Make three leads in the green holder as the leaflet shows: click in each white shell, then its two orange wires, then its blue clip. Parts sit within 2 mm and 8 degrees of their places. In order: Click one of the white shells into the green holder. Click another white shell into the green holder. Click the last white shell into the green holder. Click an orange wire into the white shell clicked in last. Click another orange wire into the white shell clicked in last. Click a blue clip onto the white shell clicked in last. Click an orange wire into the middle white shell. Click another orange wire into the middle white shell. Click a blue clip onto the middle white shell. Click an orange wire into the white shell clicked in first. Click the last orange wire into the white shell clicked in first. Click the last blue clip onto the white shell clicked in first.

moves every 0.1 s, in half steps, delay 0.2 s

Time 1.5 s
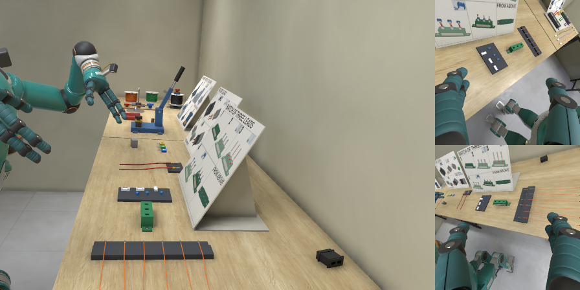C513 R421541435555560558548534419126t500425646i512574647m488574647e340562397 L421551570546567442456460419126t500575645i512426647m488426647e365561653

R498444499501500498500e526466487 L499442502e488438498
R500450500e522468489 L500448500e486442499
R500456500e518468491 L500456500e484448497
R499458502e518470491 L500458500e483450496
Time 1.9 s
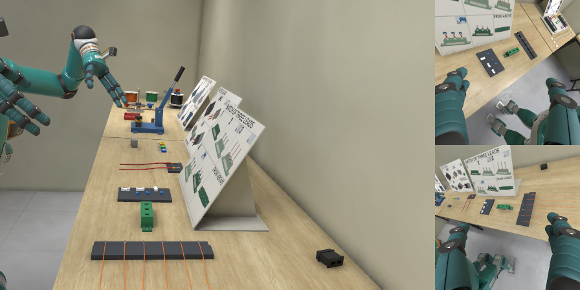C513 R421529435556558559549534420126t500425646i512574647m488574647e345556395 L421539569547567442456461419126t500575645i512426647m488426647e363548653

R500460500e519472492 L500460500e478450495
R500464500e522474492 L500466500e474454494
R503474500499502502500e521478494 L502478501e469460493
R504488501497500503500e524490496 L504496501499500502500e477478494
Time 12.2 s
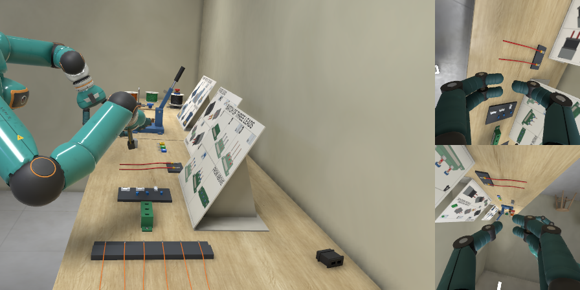C513 R442564559494541591405525483016t500483645i512516646m488516646e424566440 L416572598544588519580452535012t500515630i512486630m488486630e355520652

R466500504481466485500
R472498500483470486500
R476498498486474489500
R480498496488478490500
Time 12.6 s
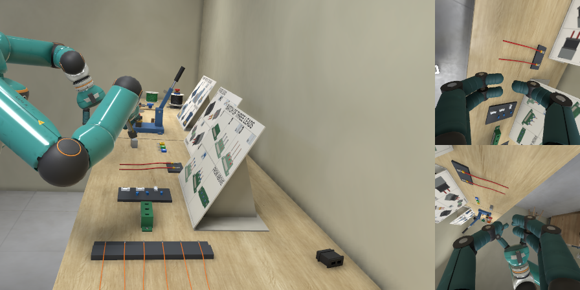C513 R431565561475558577420532450016t500483645i512516646m488516646e432558448 L416572598544588519580452535012t500515630i512486630m488486630e355520652

R484498497489482491500
R488498496492484494500
R491498495495488496500
R494498498497494497500
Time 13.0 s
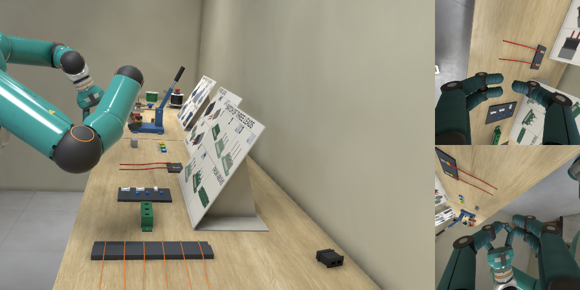C513 R427564560468567567431532435016t500483645i512516646m488516646e437553452 L416572598544588519580452535012t500515630i512486630m488486630e355520652

hold
hold
hold
B500498499
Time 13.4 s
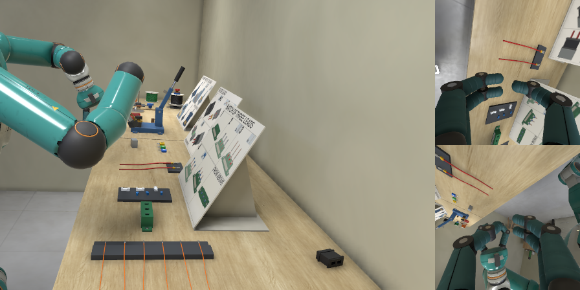C513 R425564559465570562437532429016t500483645i512516646m488516646e438552454 L416572598544588519580452535012t500515630i512486630m488486630e355520652

B501494495
B501488490
B502481485
B502476481
B502472478
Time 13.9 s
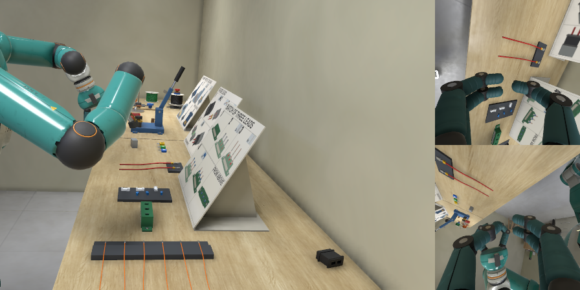C513 R427564556466570563436532430016t500483645i512516646m488516646e438552450 L418572595544588518581452534012t500515630i512486630m488486630e358520650

B502468475
B503466473
B503465472
B503465473
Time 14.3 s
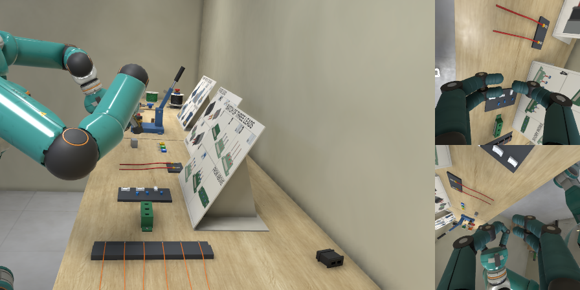C513 R435564539470570565431532435016t500483645i512516646m488516646e439552433 L428572578545588516583452529012t500515630i512486630m488486630e372520637

B502466474
B502469476
L499500502 B502473478
B502477481
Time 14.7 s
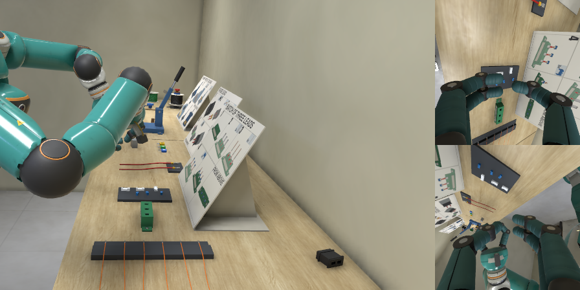C513 R443564516476570567426532441016t500483645i512516646m488516646e438552410 L440572556546588512585452522012t500515630i512486630m488486630e389520620

B502482486
B501488490
B501495495
hold
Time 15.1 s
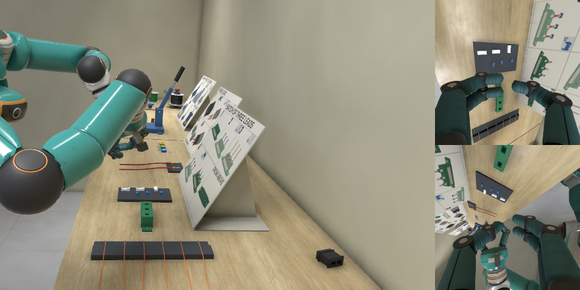C513 R448564501480570569423532445016t500483645i512516646m488516646e437552395 L447572540547588509586452517012t500515630i512486630m488486630e399520607

hold
hold
hold
R500520497 L500520497
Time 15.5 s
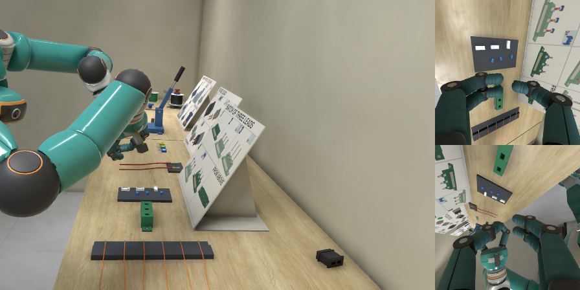C513 R448564499480570569422532445016t500483645i512516646m488516646e436552393 L448572539547588509586452516012t500515630i512486630m488486630e401520605

R500540497 L500544500
R498548499 L500562500
R498544499 L498566499
R500528497 L498562499500502500500
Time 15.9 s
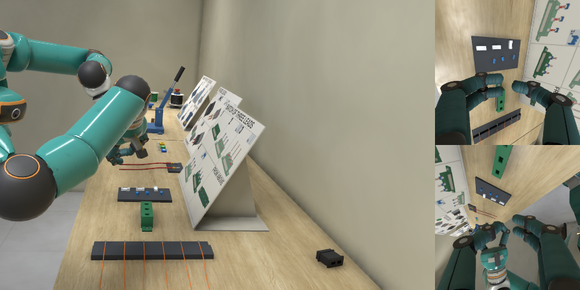C513 R448567499480570569423532445016t500483645i512516646m488516646e435554393 L448575538547588509586452516012t500515630i512486630m488486630e401523605

L500550497
L500528500
hold
R500500500 L500500500
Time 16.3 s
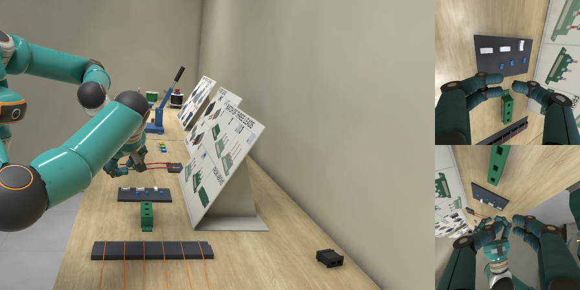C513 R448574498480570569423532446016t500483645i512516646m488516646e433557392 L448590538547588508586452516012t500515630i512486630m488486630e400531604

hold
L500500500500498500500
L500502503496492499500
L499504504490482500500
L498506509482464501500
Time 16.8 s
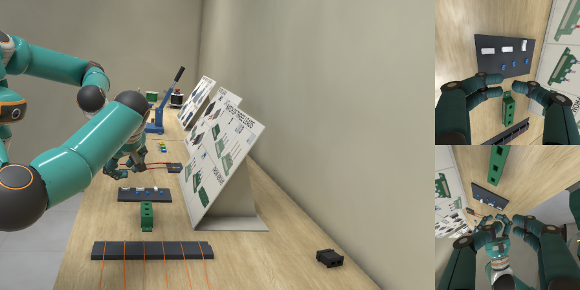C513 R448574498480570569422532446016t500483645i512516646m488516646e433557392 L448591538547588509586452516012t500515630i512486630m488486630e400532604

L500508513472446500500
L499510514467436499500
L497512516464432499500
L497512516464430499500
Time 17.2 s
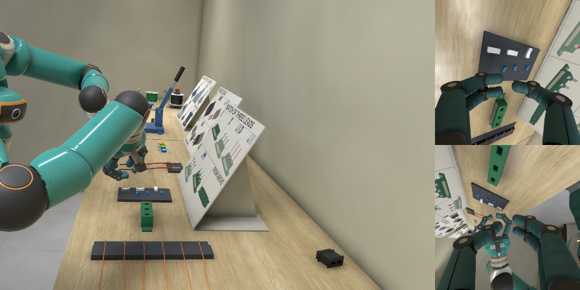C513 R448574498480570569422532446016t500483645i512516646m488516646e433557392 L447592540545589508578456544012t500515630i512486630m488486630e397535605

L499512517467428499500
L499510514469428500500
L500510513469428500500
L500510513467426499500
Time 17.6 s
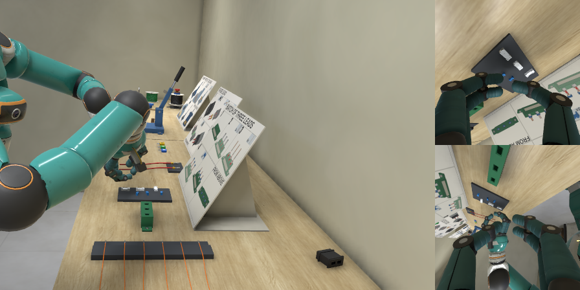C513 R448574498480570569422532446016t500483645i512516646m488516646e433557392 L447594543542591507549471582012t500515630i512486630m488486630e392541607

L499510514470426499500
L497510513472428500500
L498508512472428500500
L498508512473430501500
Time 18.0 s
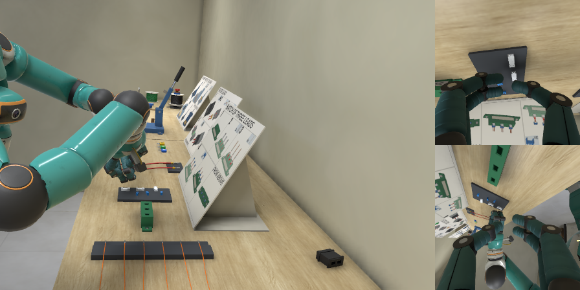C513 R448574498480570569422532446016t500483645i512516646m488516646e433557392 L447597547537593507490496599012t500515630i512486630m488486630e388548606

L498508512476436501500
L499506507483452499500
L501504506490472500500
L500502503497488500500
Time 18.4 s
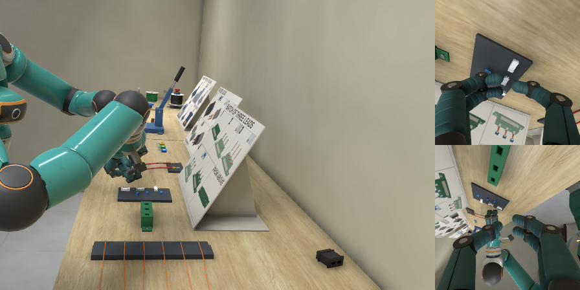C513 R448574498480570569422532446016t500483645i512516646m488516646e433557392 L446599549532594506442515580012t500515630i512486630m488486630e384555605

L500500500500496500500
hold
L500500500
hold
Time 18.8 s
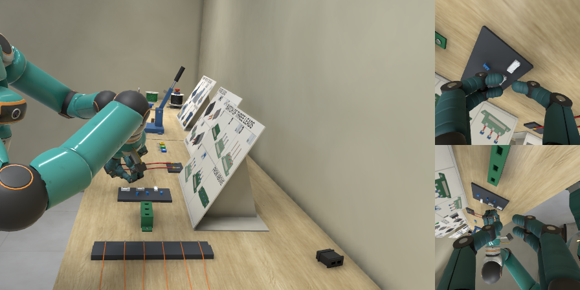C513 R448574498480570569422532446016t500483645i512516646m488516646e433557392 L446599550532595507432518571012t500515630i512486630m488486630e383557604

hold
hold
hold
L499500502
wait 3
L501510498
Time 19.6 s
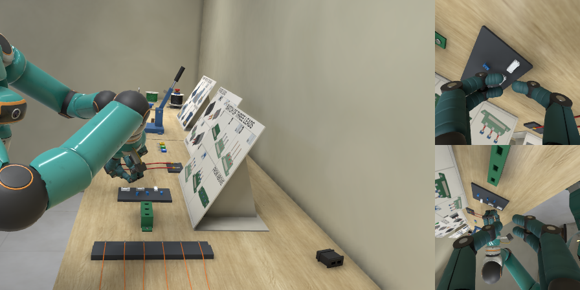C513 R448574498480570569422532446016t500483645i512516646m488516646e433557392 L446599550532595507432518571012t500515630i512486630m488486630e383556605

L501518498500502500500
L501524498
L501524498498502499500
L501520498
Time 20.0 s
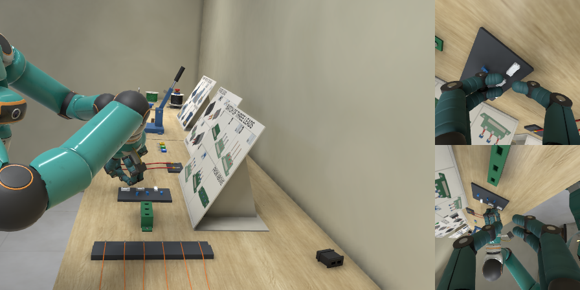C513 R448574498480570569422532446016t500483645i512516646m488516646e433557392 L446601550532595506432518572012t500515630i512486630m488486630e383557604

L500516500
L500512500
L500510500
hold
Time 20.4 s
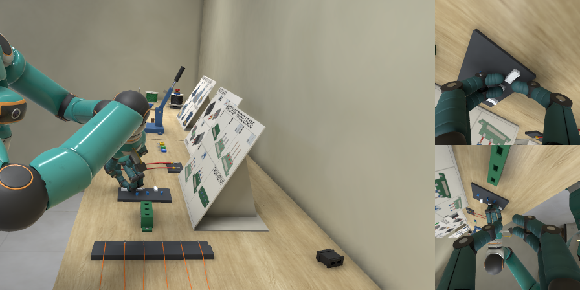C513 R448574498480570569423532446016t500483645i512516646m488516646e433557392 L446606549532594506433519572012t500515629i512486630m488486630e381559604

hold
L498504499t500498502i500504501m500504501
L498502499t500497502
L500502500i500505500m500505500
Lt500497501i500505500m500505500
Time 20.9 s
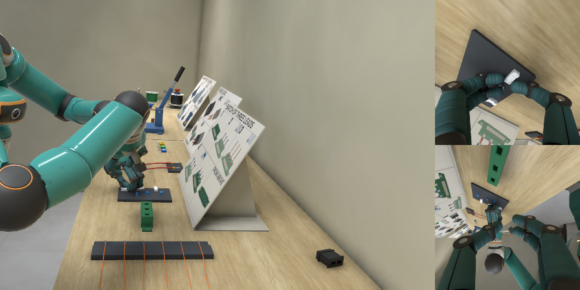C513 R448574498480570569422532446016t500483645i512516646m488516646e433557392 L446606549532594506433519572008t500513628i512487630m488487631e381559604

Lt500502500i500501500m500505500
Lt500502500m500505500
Lt500499499i500502499m500500499
Lt500497499i500503499m500500499
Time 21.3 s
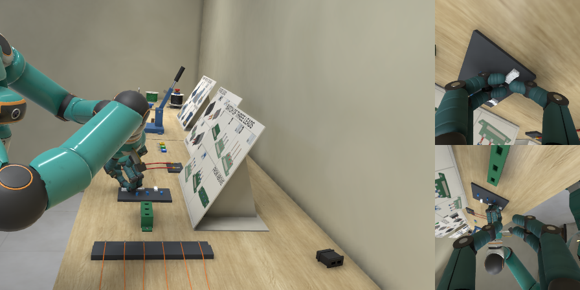C513 R448574498480570569422532446016t500483645i512516646m488516646e433557392 L446606549533594505433519572003t500511629i512489631m488493631e381559604

Lm500500499
L499502502t500497499m500501499
L499494502t500497499i500504499
L499486502
L502472501
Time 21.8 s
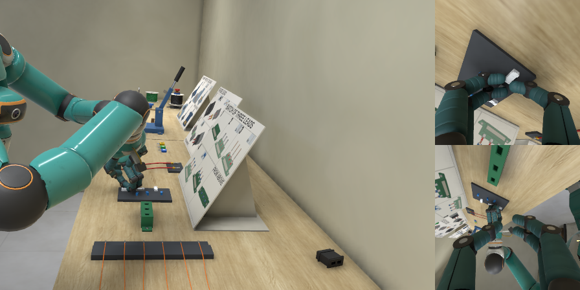C513 R448574498480570569423532446016t500483645i512516646m488516646e433557392 L446606549533594505433519572002t500511629i512489631m488494630e381559604

L500468500
L500478500
hold
hold
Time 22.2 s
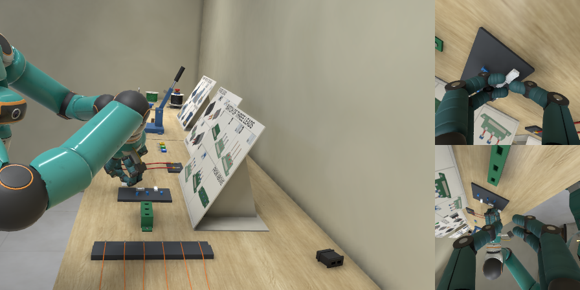C513 R448574498480570569423532446016t500483645i512516646m488516646e433557392 L446601550532594505433519572002t500511629i512489631m488494629e382557605

hold
L500486497493494505500
L502472491484486510500
L504464473473474517500
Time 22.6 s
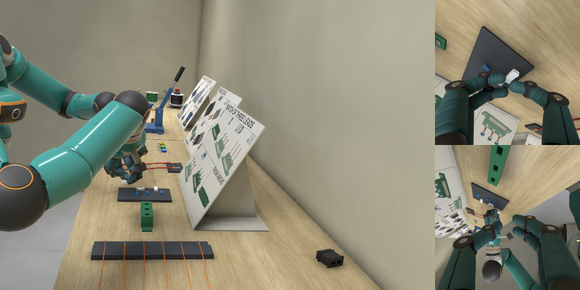C513 R448574498480570569422532446016t500483645i512516646m488516646e433557392 L446600550532595505433519572002t500511629i512489631m488494629e382557605

L506466448464464525500e535508472
L508472427462460528500
L508478414464458532500
L507482408467458535500e553508450
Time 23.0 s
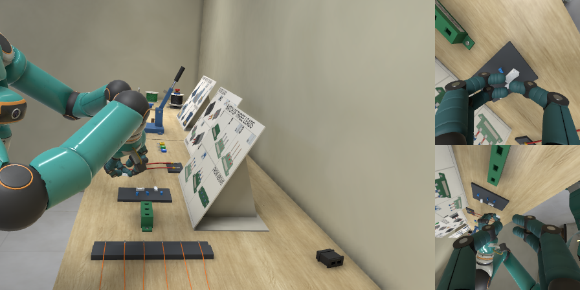C513 R448574498480570569423532446016t500483645i512516646m488516646e433557392 L447592541519598489417522551002t500511629i512489631m488494629e387557601

L510484408468460536500e549502452
L509486409471460539500e544512443
L508486411473464540500
L506488433479472532500
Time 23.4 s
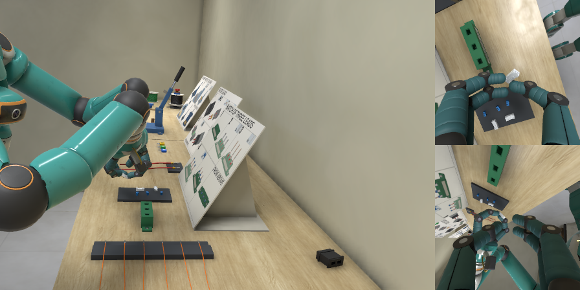C513 R448574498480570569422532446016t500483645i512516646m488516646e433557392 L449589521500595468402506518002t500511629i512489631m488494629e398560590

L504492457488482521500
L501496480494490511500
hold
L500500500
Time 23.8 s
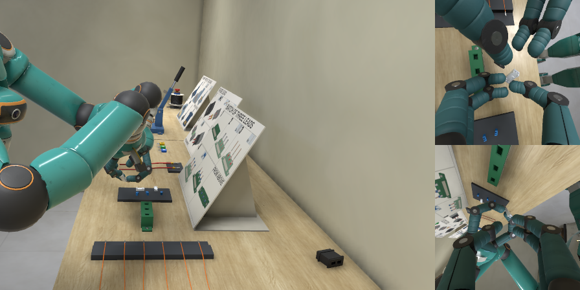C513 R448574498480570569422532446016t500483645i512516646m488516646e433557392 L450586508488588455401487501002t500511629i512489631m488494629e404563580

hold
R500502500
R496506505500504503500
R491510508501508506500 Li500505498m500501500
R487516513502510507500
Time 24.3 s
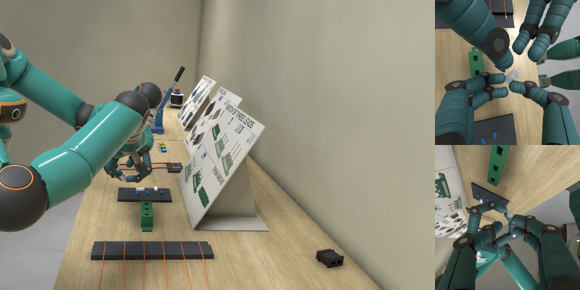C513 R448575498481570569422532446016t500483645i512516646m488516646e433557392 L450586507487588454401485500002t500511629i512489631m488494629e405563579

R487520516502510507500
R490518515502506504500
R496516515
R500514513
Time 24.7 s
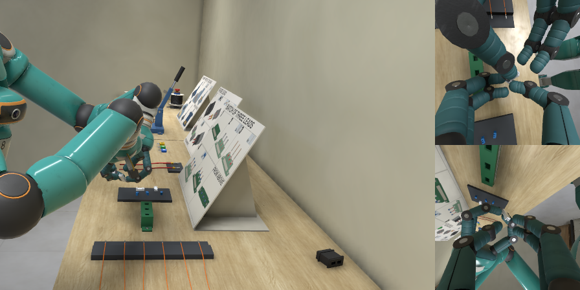C513 R445578501482568571417528452016t500483645i512516646m488516646e431560392 L450586507487588454401485500001t500511629i512490631m488495629e405563579

R500510510
hold
hold
hold
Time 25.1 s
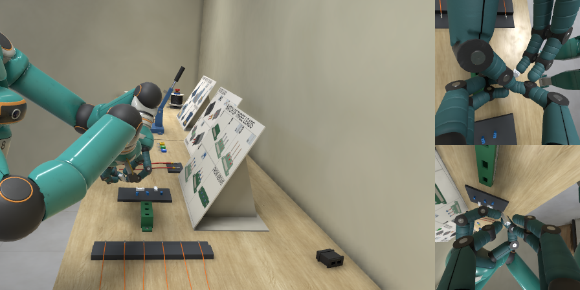C513 R445581504482568571417528452016t500483645i512516646m488516646e431562394 L450586507487588454401486500001t500511630i512490631m488495629e405563579

Rt500505500i500496500m500496500
hold
Ri500496500m500496500
Rt500505500i500495500m500495500
Rt500505500m500495500
Ri500495500m500494500
